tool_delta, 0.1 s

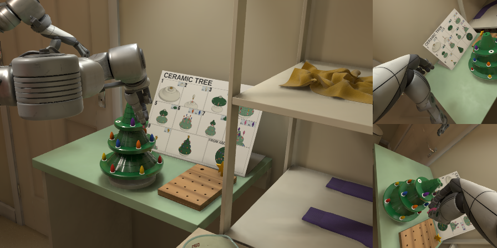R -113 417 1116, 25 96 13, -16 -9 98, 3, tips 17 40 134, 26 60 136, 6 59 134, -12 47 60. L -377 338 1346, 0 100 -1, -83 0 -55, 104, tips 8 17 129, 25 -119 131, 7 -120 132, -12 -121 128. Base. Camera 655, 1 36 93, 100 -2 0

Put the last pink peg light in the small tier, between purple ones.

R519531474495503482497t499509497i498493497m500498499r500500500 L500500500500500500500t500500500r500500500 B500500500
